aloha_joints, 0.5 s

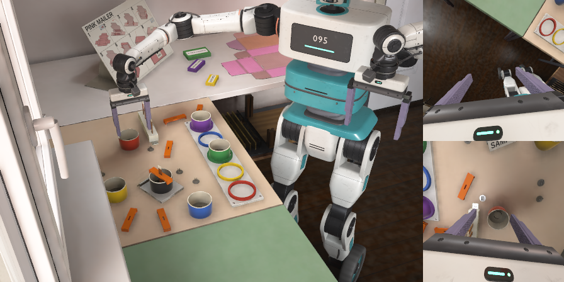R joints 73 69 -77 69 -94 85 -53, 474 -543 83, 0 0 -100, 80 -61 0, 99. L joints -25 130 42 119 -54 81 -131, 358 257 298, 0 0 -100, 0 -100 0, 128. Torso joints 383. Base. Camera 1559 535 1079, -67 -46 -58, -55 84 -3
[-0.429, 2.260, 0.726, 2.084, -0.944, 1.420, -2.284, 1.00, 1.266, 1.198, -1.348, 1.202, -1.647, 1.477, -0.925, 0.78, 0.383, 0.000, 0.000, 0.000]

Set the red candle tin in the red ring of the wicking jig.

[-0.429, 2.261, 0.726, 2.083, -0.944, 1.420, -2.284, 1.00, 1.251, 1.177, -1.345, 1.073, -1.649, 1.451, -1.033, 0.78, 0.383, 0.000, 0.000, 0.000]
